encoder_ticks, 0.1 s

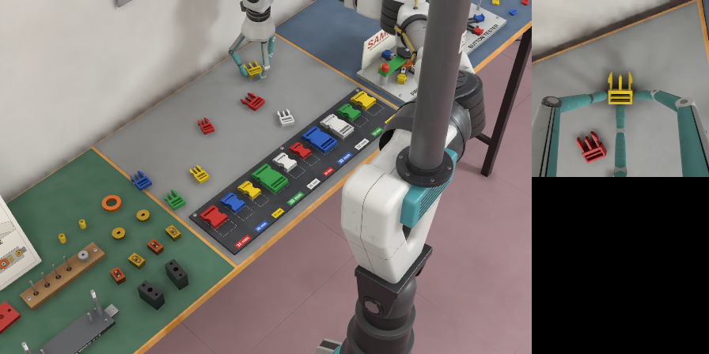R joints 75 51 -76 59 -102 82 -27, 660 -418 13, 7 -3 -100, -83 -56 -4, 36, tips 0 -33 200, 29 17 200, -5 3 200. Torso joints 349. Camera -310 765 1362, 41 -51 -76, -79 -61 -1
2905,2626,1186,2714,887,2976,1743,36,0,-33,200,29,17,200,-5,3,200,349

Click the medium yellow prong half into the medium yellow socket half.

2905,2626,1186,2714,887,2976,1743,27,0,-27,200,23,13,200,-5,3,200,349
